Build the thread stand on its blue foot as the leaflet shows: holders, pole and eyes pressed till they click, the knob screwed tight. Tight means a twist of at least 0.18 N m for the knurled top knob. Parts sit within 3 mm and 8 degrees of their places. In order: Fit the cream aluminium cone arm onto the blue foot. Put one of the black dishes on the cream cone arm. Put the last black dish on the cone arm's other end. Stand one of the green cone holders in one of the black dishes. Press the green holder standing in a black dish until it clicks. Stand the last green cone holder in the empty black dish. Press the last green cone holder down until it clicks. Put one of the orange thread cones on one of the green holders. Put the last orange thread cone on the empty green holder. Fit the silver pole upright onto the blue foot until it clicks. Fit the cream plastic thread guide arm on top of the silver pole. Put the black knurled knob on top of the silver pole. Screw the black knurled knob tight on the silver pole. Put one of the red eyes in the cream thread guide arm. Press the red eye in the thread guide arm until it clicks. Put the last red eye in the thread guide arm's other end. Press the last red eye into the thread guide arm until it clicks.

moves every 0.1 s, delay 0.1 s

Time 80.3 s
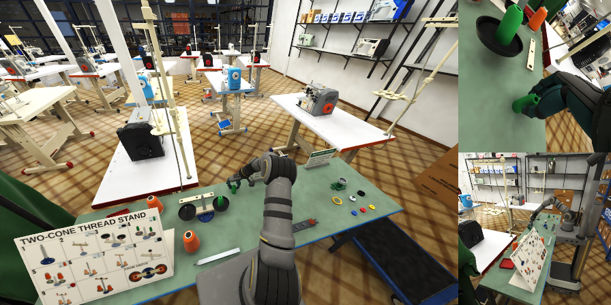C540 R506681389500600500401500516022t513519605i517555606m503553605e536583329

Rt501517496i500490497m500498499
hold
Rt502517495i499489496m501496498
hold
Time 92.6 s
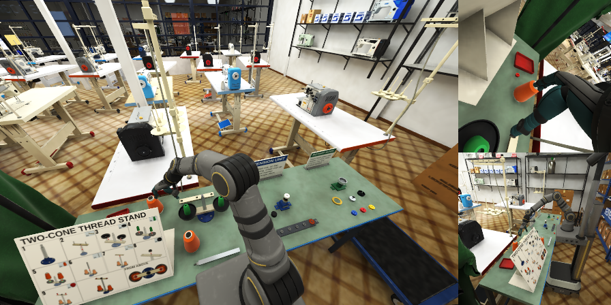C540 R421651354501600499401501513080t514487603i518586605m503587605e497568308

R446514514501519501500
R458513511501515501500
R473509507501510501500
hold
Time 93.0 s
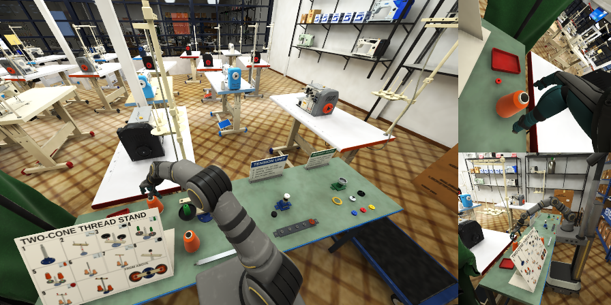C540 R405655359501600499406501533080t513491604i518585606m503588605e485577307

hold
hold
hold
hold
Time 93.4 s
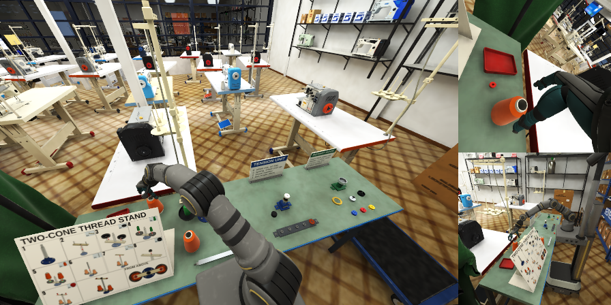C540 R402656359500600500407500536080t513491604i518585606m503588605e483578307

hold
hold
R502499500
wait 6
R501510501t500507501i500498500m500495500
R502521502i500498500
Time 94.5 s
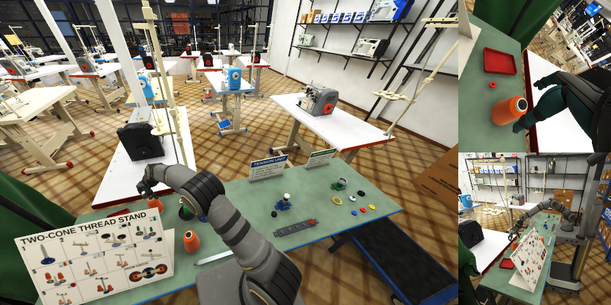C540 R403656359500600500407500536080t513491604i518585606m503588605e484578307

R502531502i500499499m500495500
R502534502t500504500m500495500
R501531501m500495500
R501525500t500503499m500495500
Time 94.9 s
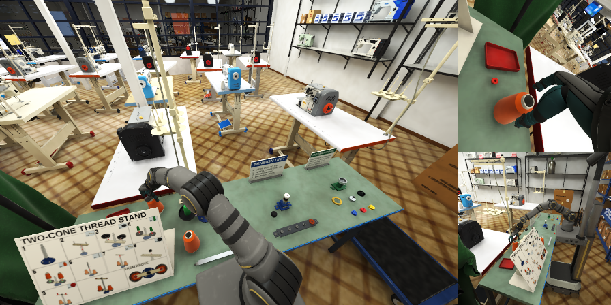C540 R403665360500600500407500536068t513499605i518580607m503581605e482582310

R501516500t500503500i500508498m500495500
Rt500504500m500495500
Rt500505500m500495500
Rm500495500
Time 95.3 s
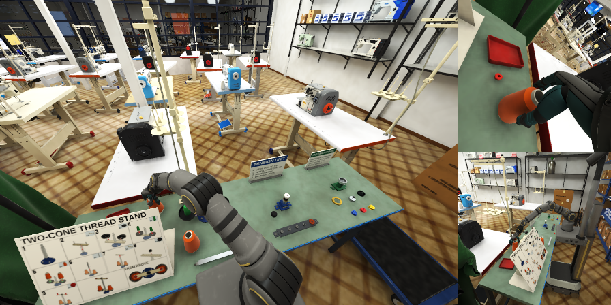C540 R403670360500600500407500536065t513503605i518586605m503575605e482584311

Rt500504500m500495500
Rt500504500m500495500
Rt500504500m500495500
Rt500504500m500495500
